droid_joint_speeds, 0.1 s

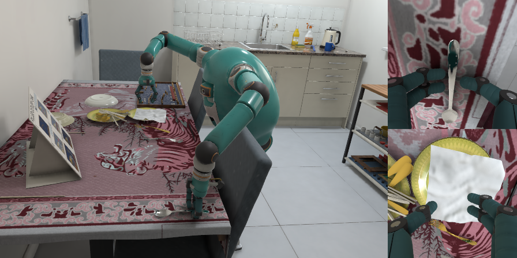R joints 109 86 -87 126 -86 75 64, 418 -249 106, 1 0 -100, -100 1 -1, 49, tips 0 -34 145, 12 33 147, -12 33 147. L joints 72 98 -86 60 -50 58 50, 427 668 6, 10 -9 -99, 14 99 -8, 21, tips 0 20 129, 12 -18 130, -12 -18 130. Torso joints 398. Base. Camera 744 1532 690, -30 -87 -38, -95 31 6

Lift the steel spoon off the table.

[0.00, 0.00, 0.00, 0.00, 0.00, 0.00, 0.00, 0.61, 0.000, 0.000, 0.000, 0.000, 0.000, 0.000, 0.000, 0.000, 0.000, -0.06, -0.01, -0.01, 0.02, 0.03, -0.07, -0.02, 0.84, 0.000, 0.000, 0.000, 0.000, 0.000, 0.000, 0.000, 0.000, 0.000, 0.000, 0.000, 0.000, 0.00]
